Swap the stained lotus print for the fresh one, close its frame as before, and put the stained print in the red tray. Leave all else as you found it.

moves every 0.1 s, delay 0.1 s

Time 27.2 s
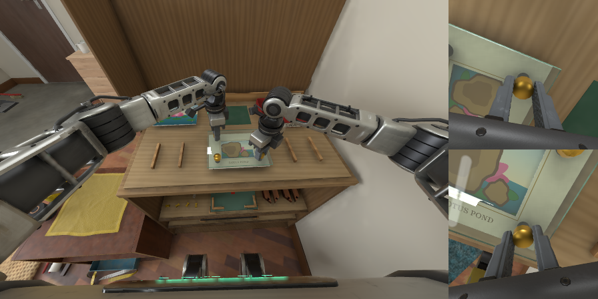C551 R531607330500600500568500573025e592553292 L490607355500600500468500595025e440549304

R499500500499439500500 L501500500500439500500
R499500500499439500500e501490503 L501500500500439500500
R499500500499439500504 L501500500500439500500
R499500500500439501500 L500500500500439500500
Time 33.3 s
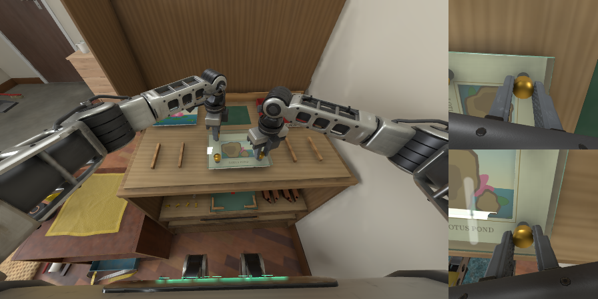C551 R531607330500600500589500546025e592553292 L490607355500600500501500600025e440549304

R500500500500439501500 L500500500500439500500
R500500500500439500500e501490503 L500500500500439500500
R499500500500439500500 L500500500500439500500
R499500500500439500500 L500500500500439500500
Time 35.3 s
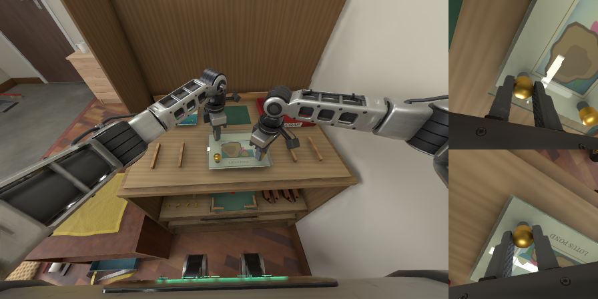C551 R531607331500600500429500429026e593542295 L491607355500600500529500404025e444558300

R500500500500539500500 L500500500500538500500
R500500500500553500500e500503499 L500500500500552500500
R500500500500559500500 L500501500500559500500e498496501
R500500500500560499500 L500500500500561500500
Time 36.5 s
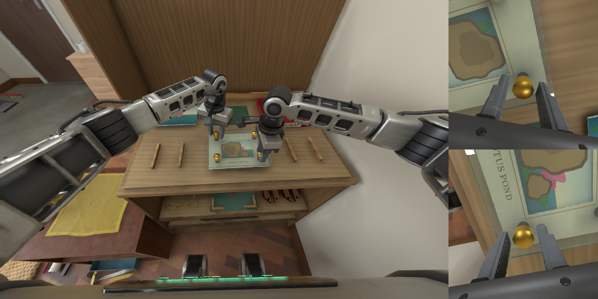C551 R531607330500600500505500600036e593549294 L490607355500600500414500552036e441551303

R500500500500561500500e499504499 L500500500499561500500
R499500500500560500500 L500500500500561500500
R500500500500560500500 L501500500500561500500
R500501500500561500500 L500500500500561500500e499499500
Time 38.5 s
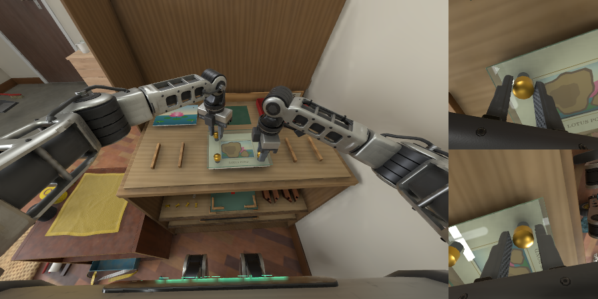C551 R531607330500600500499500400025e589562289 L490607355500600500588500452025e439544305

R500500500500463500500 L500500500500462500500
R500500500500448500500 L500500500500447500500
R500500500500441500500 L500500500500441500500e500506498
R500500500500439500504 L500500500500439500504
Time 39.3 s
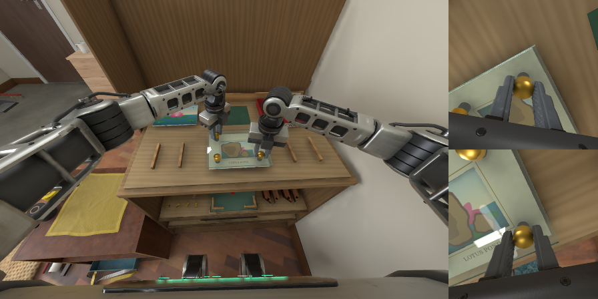C551 R531607330500600500600500492025e592555292 L491607355500600500554500584025e440547304

R500500500500439500500 L500500500500439500500
R500500500500439500500 L500500500500439500500
R500500500500439500500e502490503 L500500500500439500500
R500500500500439500500 L500500500500439500500e502508498
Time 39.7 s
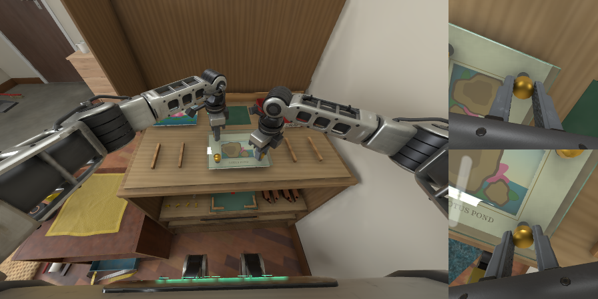C551 R531607330500600500568500573025e592553293 L490607355500600500468500595025e440549304

R500500500500439500500 L500500500500439500500
R500500500500439500500 L500500500500439500500
R500500500500439500500 L500500500500439500500
R500500500499439500500 L500500500500439500500
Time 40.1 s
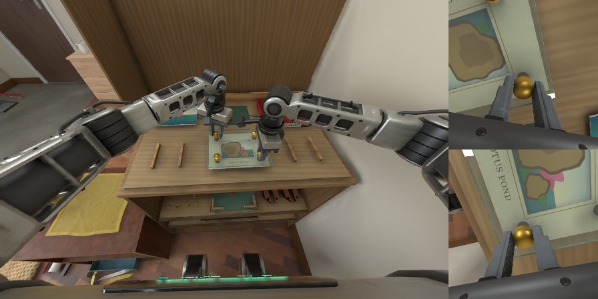C551 R531607330500600500485500599025e593549294 L490607355500600500406500534025e441551303

R500500500499439500500e500491503 L500500500500439500500
R500500500500439500500 L501500500500439500500
R500500500500439500500 L501500500500440500500
R500500500500440500500 L500500500500440500500
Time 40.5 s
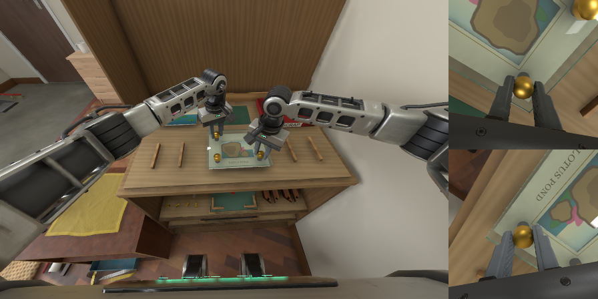C551 R531607330500600500414500550025e593546295 L491607355500600500415500447025e442553302

R500500500500440500500 L500500500500439500500e505508497
R500500500500439501500 L500500500500439500500
R500500500500439501500 L500500500500439500500
R500500500500443500500e500492502 L500500500500443500500
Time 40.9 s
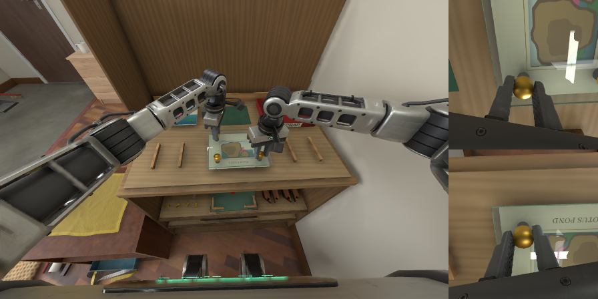C551 R531607330500600500407500464025e593544295 L490607355500600500488500401025e443556301

R500500500500464500500 L500500500500464500500
R500500500500486500500 L500500500500487500500
hold
hold
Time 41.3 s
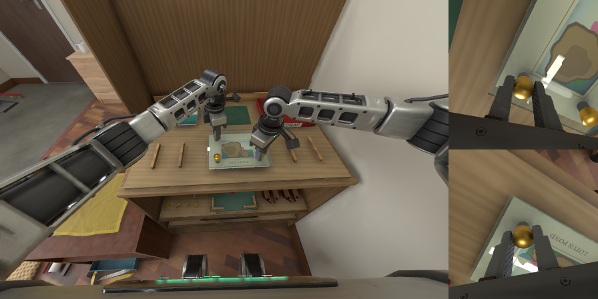C551 R531607330500600500431500428025e593542296 L491607355500600500530500405025e444558300

R500496500 L500496500
R500493500 L500492500
R500494500
hold
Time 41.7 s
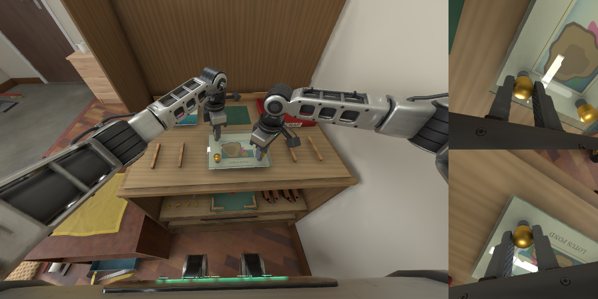C551 R531605330500600500431500428025e593541296 L491605355500600500530500405025e444557301

R500499500 L500499500
L500499500
hold
hold
R500496500 L500496500
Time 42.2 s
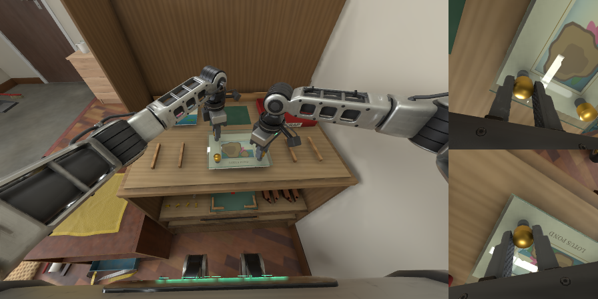C551 R531605330500600500430500428025e593541296 L491605355500600500530500405025e444557301

R500491501500501500500 L500491500500501500500
R501488503500506500500 L499489501500507500500
R502490507500513500500 L497491501500515500500
R505494514500524500500 L495495502499528500500
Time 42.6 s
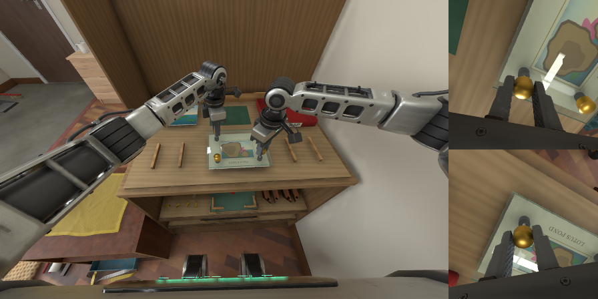C551 R531601331500600500426500433025e594540296 L490602356500600500523500403025e443556301

R507498520500534500500 L493497504500540500500
R509500525500543500500 L492498505500549500500
R510500528500549500500 L491499505500553500500
R510499530500552500500e490500506 L491500506500555500500
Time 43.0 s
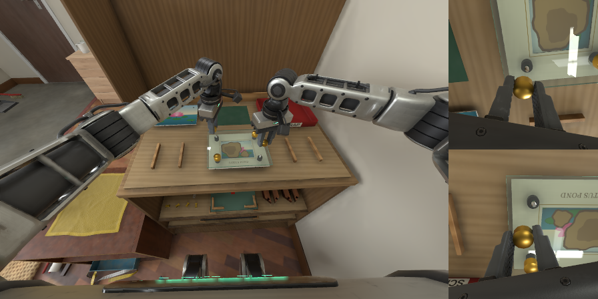C551 R535600340500600500402500480025e592540297 L487600357500600500463500407025e441553302

R510500530500553499500e488499507 L491500505500555500500
R510500530501553499500e488498507 L491500505500555500500
R510500530501553500500 L491500505500555500500
R510500530501552500500 L491500505500555500500
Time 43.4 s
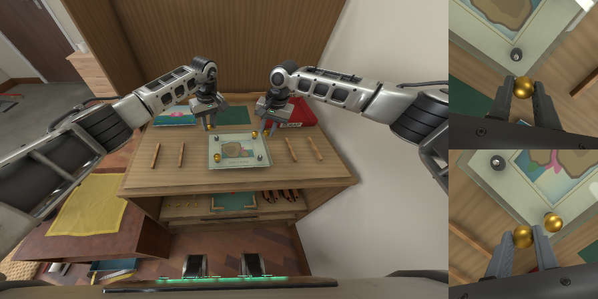C551 R539600353500600500417500555025e587540299 L483600359500600500407500463025e438549303

R510501529500551500500 L491500506500555499500
R509505526500546499500 L491501505500556499500
R508510521500538499500 L491501505500556500500
R505519515501527500500 L492503505500555500500
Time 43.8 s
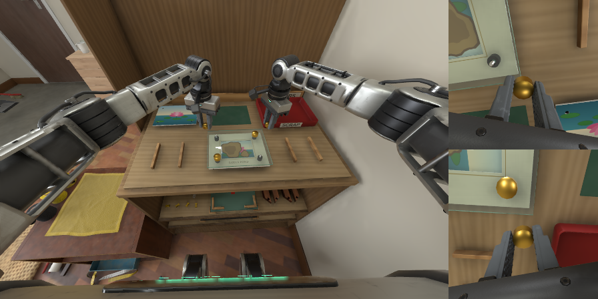C551 R543602365500600499473501596025e580541303 L480601362500600500409500542025e436547304

R503526510501517500500 L491505505500555500500
R502531504 L491507505500552500500e499502499
R501530501500502500500 L492510505500547500500
R500524500 L495515503500536500500
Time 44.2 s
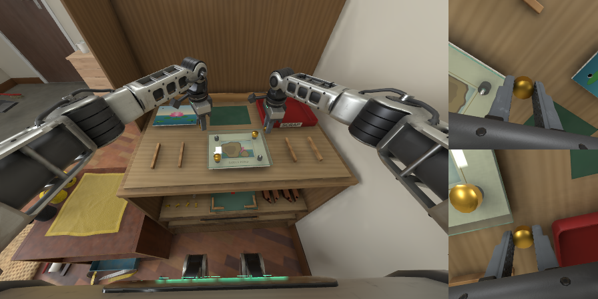C551 R544613368500600499494501600025e574546304 L476603364500600499465501594025e436546304

R499515500 L497520502500524500500
R500506500 L499526501500512500500
L499530500
L500525499
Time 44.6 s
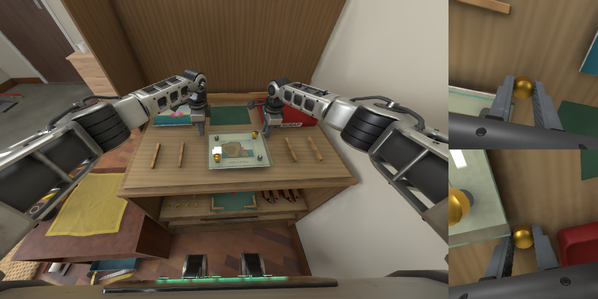C551 R544619369500600500495500600025e571549303 L475613365500600499494501600025e438549304

L500516500
L500507500
hold
hold
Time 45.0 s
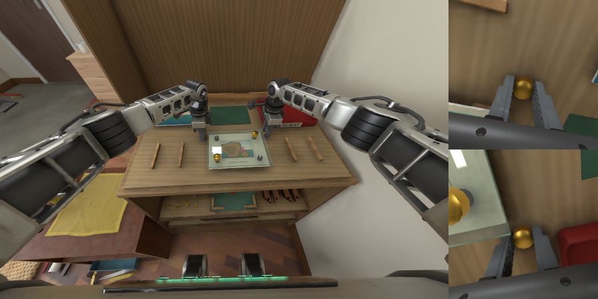C551 R544619368500600500495500600025e571549303 L475619364500600500494500600025e440552303

hold
R500500500500500500515 L500499500500500500515
hold
hold
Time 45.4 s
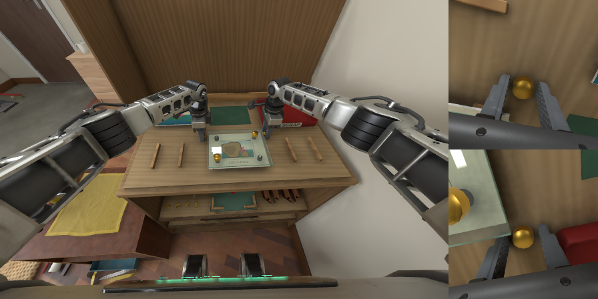C551 R544619368500600500495500600040e571549303 L474619364500600500494500600040e440552303

hold
R500498500 L500499500
R500489500 L500489500
R500477500e508486502 L501477500500501500500
R500468499500504500500 L501468499500503500500
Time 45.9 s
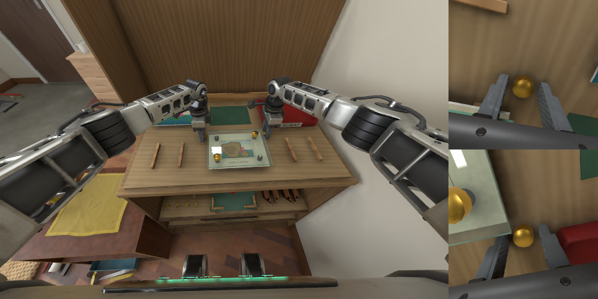C551 R544617368500600500494500600040e572548303 L474617364500600500494500600040e439551303

R499465499500510500500 L502465497500507500500
R497471498500522500500 L503471492500515500500
R495480497500534500500 L506480488500524499500
R493489495500545500500 L507489484500532500500
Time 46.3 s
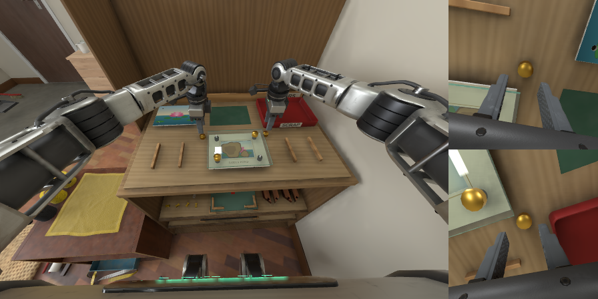C551 R544604368500600500511500599040e576542304 L475604363500600500506500600040e434546304

R492493494500553500500 L509493482500537500500
R492496494499556500500e500500500 L510496480499539500500
R492498494499557500500e500499500 L509498480499540500500
R491499494500557500500e500502500 L510499480500540500500
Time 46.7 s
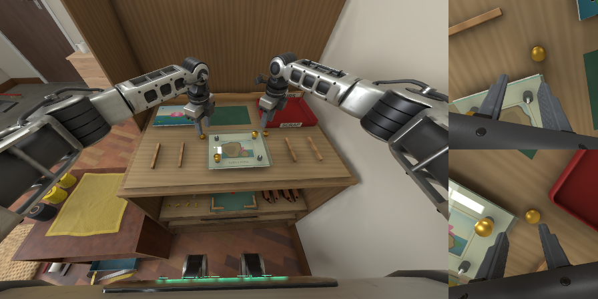C551 R541600366500600500575500566040e577542303 L479600355500600500555500583040e429545304

R492499494500558500500e501503499 L510499480500540500500
R492499494500558500500e500502500 L510499480499540500500
R492499494500557500500 L509498481499539500500
R492499493500557500500 L509498481500539500500
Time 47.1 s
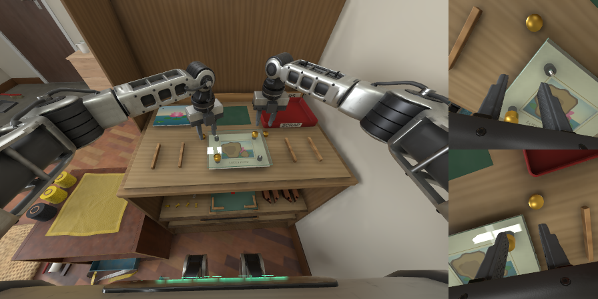C551 R537599363500600500599500488040e577542303 L483599347500600500593500538040e426545303

R492498493500557500500 L510499480500540500500
R492499494500557500500 L510499480500540500500
R492499494500557500500e498503500 L510499480500540500500e498503499
R492499494500557500500e499502500 L509499480499539500500e500502499
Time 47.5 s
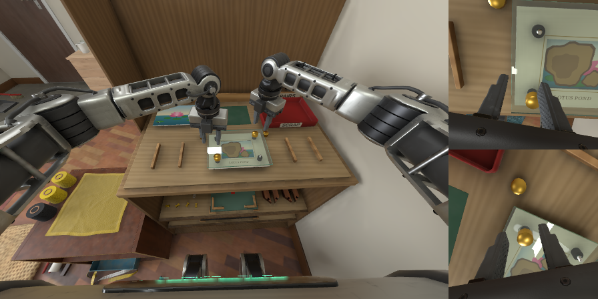C551 R534599360500600500558500418040e577545303 L487599338500600500598500480040e424544303

R492498495500555500500e498503500 L509499481499538500500
R493501495500547500500e498505499 L508501484500533500500
R495505496500537500500e498506499 L506504488500525500500
R497512497500523500500 L504512492500515500500
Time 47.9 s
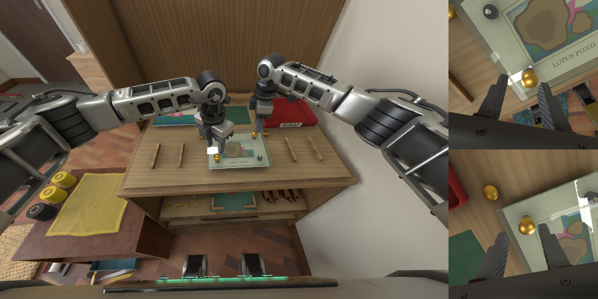C551 R530598358500600500484500401040e576546303 L491599330500600500573500432040e424544303

R498519499500512500500 L502520496500508500500
R500521500 L501521499
R500518500 L500517500
R500511500 L500510500
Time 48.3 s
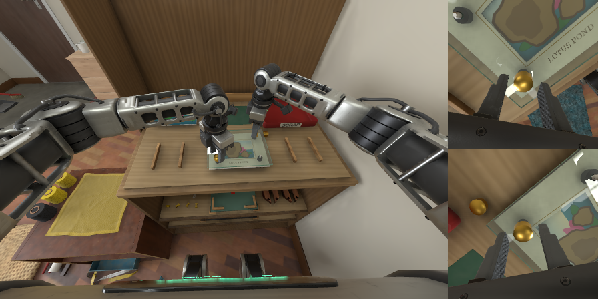C551 R529605357500600500461500408040e575550302 L492606328500600500562500421040e425547302

hold
hold
L500500500
R500500500500500500460 L500500500500500500460
hold
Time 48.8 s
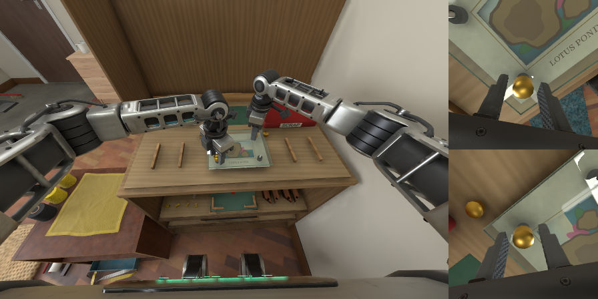C551 R529608357500600500462500408040e575551301 L492608328500600500562500421040e425548302

hold
hold
R500500500500499500500 L500500500500499500500
R500500500500491500500 L500500500500491500500
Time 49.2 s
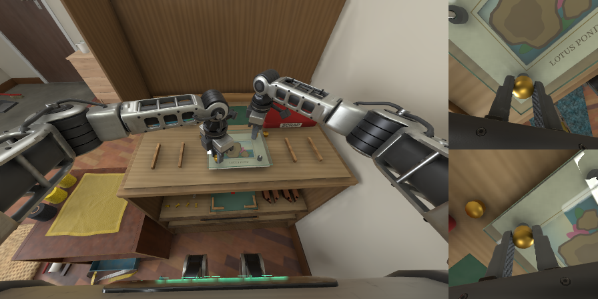C551 R529608357500600500462500408025e575551301 L492608328500600500562500421025e425548302

R500500500500479500500 L500500500500479500500
R500500500500461501500 L500500500500461500500
R500500500500447501500e502494502 L500500500500447500500
R500500500500440500500 L500500500500440500500
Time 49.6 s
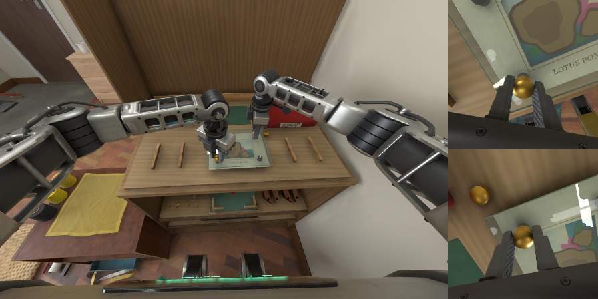C551 R529608357500600500502500400025e575551302 L492608328500600500588500452025e425549302

R500500500500439500500 L500500500500439500500
R500500500500439500500 L500500500500439500500
R500500500500439500500e501493502 L500500500500439500500
R500500500500439500500 L500500500500439500500
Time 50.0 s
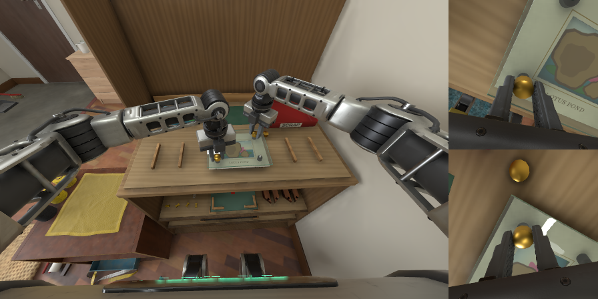C551 R529608357500600500579500439025e575549302 L492608328500600500592500539025e426553300

R500500500500439500500 L500500500500439500500e502514495
R500500500500439500500 L500500500500439500500
R500500500500439500500 L500500500500439500500
R500500500500439500500e500493502 L500500500500439500500
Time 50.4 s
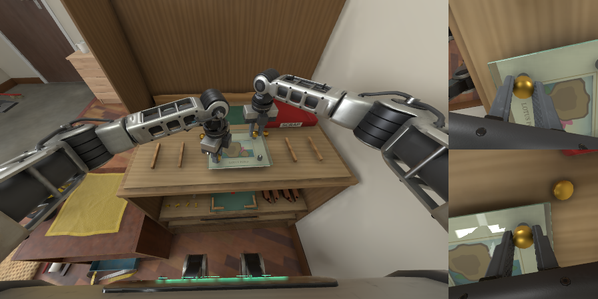C551 R529608357500600500597500523025e576546303 L492608328500600500527500596025e427558299

R500500500500439500500 L500500500500439500500
R500500500500439500500 L500500500500439500500
R500500500500439500500 L500500500500439500500e506515493
R500500500500439500500 L500500500500439500500e504509496
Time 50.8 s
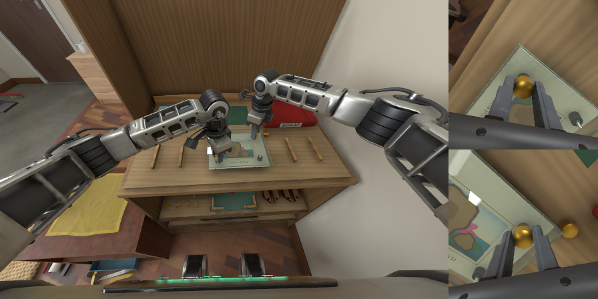C551 R529608357500600500542500591025e576545303 L492608328500600500442500581025e428562297

R500500500500439500500 L500500500500439500500
R500500500500439500500 L500500500500440500500e500499501
R500500500500439500500 L500500500500440500500e499497501
R500500500500439500500 L500500500500439500500e499497501
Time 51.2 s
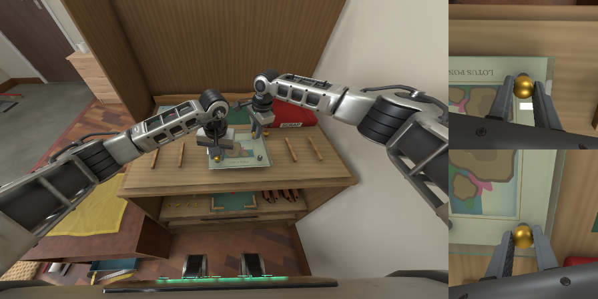C551 R530608357500600500456500590025e576544303 L492608328500600500400500506025e429565295

R500500500500439500500 L500500500500439500500
R500500500500439500500 L500500500500439500500e501501500
R500500500500439500500 L500500500500439500500e499497502
R500500500500439500500 L500500500499439500500e500499501
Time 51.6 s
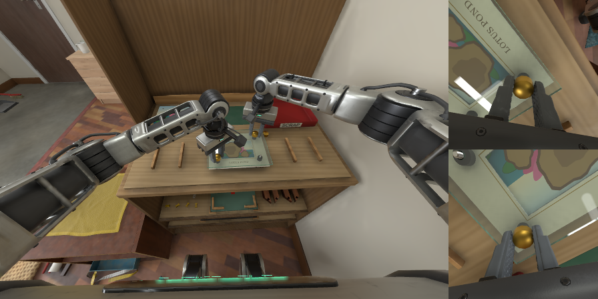C551 R529608357500600500402500521025e576543303 L492608328500600500433500426025e429565295

R500500500500444500500 L500500500499443500500
R500500500500464500500 L500500500500464500500
L500500500500486500500
hold
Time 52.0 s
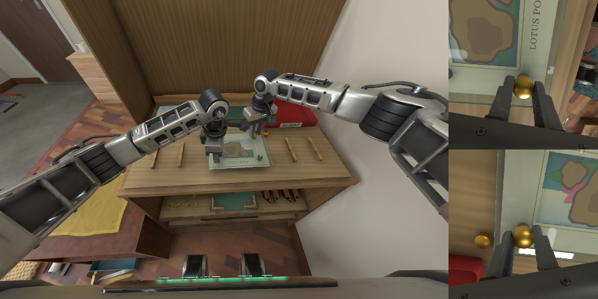C551 R529608357500600500409500458025e576542304 L492608328500600500492500400025e429566295

hold
R500500500500509500511 L500500500500510500511
R500500500500521500500 L500500500500522500500
R500500500500538500500e499498501 L500500500500538500500
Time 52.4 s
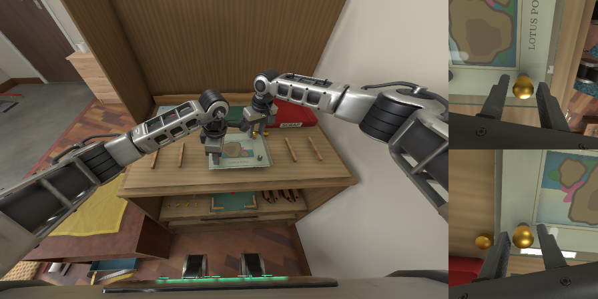C551 R529608357500600500406500466036e576542304 L492608328500600500483500401036e429566295

R500500500500553500500 L500500500500552500500
R500499500500560500500 L500500500500559500500
R500500500499561500500 L500500500500561500500
R500500500499561500500e499501500 L500500500500561500500
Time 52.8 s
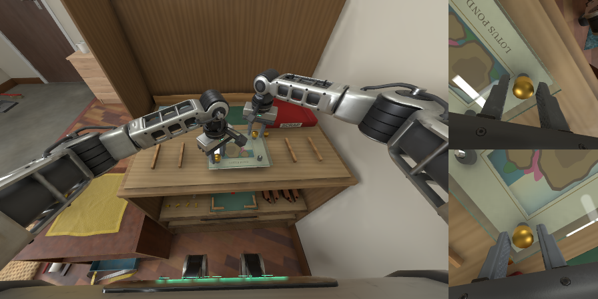C551 R529608357500600500409500541036e576543303 L492608328500600500420500440036e428562297

R500500500500561500500 L500500500500561500500
R500500500500560499500 L500500500500561500500
R500501499500560499500 L500499500500561500500
R500500500500561500500e501500500 L500500500500560500500
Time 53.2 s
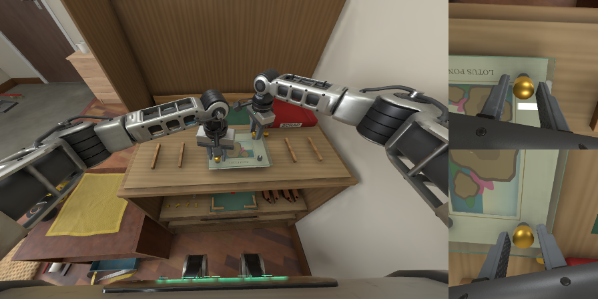C551 R529608357500600500474500597036e576544303 L492608328500600500403500525036e426556299

R500500500500561500500 L500500500500560500500
R500500500500561500500 L500500500500561500500
R499500500500561500500 L500500500500561500500
R500500500500561500500 L500500500500561500500
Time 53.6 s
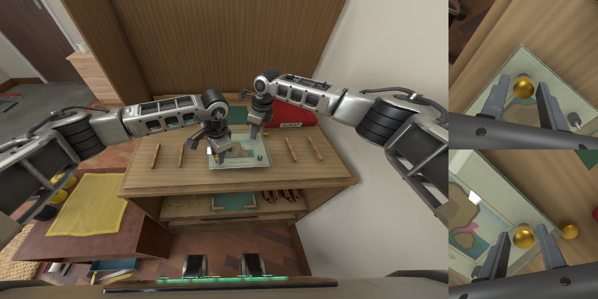C551 R529608357500600500559500580036e576544303 L492608328500600500459500591036e425552301

R500500500500561500500e499502500 L500500500499561500500
R500500500500561500500 L500499500499561500500
R500500500500561500500 L500500500500561499500
R500500500500561500500 L500500500500561499500
